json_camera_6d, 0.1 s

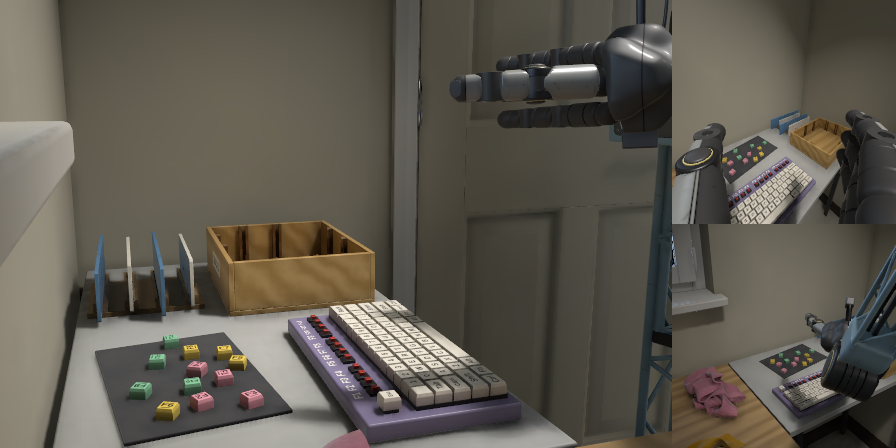R 167 -138 718, -89 -1 45, 44 -15 88, 152, tips 0 -92 176, 30 90 178, 0 90 178, -30 90 178. Base. Camera 306, 0 -98 -18
{"arm": {"position": [0.167, -0.138, 0.718], "rotation": [-0.057, -0.989, -0.135, 0.443, -0.146, 0.885], "gripper": 0.152, "thumb": [0.000, -0.092, 0.176], "index": [0.030, 0.090, 0.178], "middle": [0.000, 0.090, 0.178], "ring": [-0.030, 0.090, 0.178]}, "base": [0.000, 0.000, 0.000]}

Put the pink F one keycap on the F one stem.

{"arm": {"position": [0.167, -0.138, 0.718], "rotation": [-0.057, -0.989, -0.135, 0.443, -0.146, 0.885], "gripper": 0.152, "thumb": [0.000, -0.092, 0.176], "index": [0.030, 0.090, 0.178], "middle": [0.000, 0.090, 0.178], "ring": [-0.030, 0.090, 0.178]}, "base": [0.000, 0.000, 0.000]}
